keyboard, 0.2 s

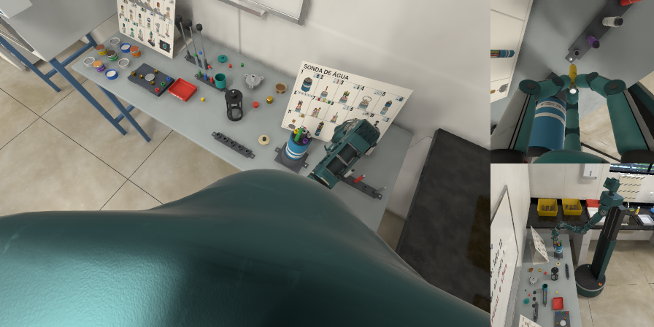R 345 725 366, 1 100 0, -36 0 -93, 7, tips 0 -11 152, 11 6 151, -10 6 152. Base. Head 15 67. Camera 1688, 0 92 40, 100 0 0

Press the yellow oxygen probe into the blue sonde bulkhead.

> a20 r37 w17 q3 z6 thumb 0 4 -4 index -5 -3 -6 middle 6 -3 -6
